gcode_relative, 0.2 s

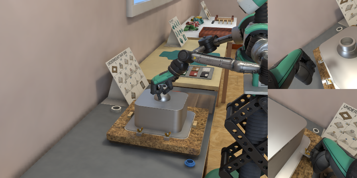R 503 85 843, -2 24 -97, 100 8 0, 0, tips 21 44 80, 16 53 126, 6 44 75, -10 40 66, -23 39 60. L 422 415 1003, 1 0 -100, -100 -9 -1, 0, tips 22 -44 81, 17 -48 125, 6 -43 75, -10 -40 66, -22 -38 60. Base. Camera 144 1618 1513, 29 -89 -36, -95 -31 0

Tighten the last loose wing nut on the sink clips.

T1 G91 G1 X-5.1 Y1.5 Z0.0
T1 M100 (index) 0.9 -1.4 0.0
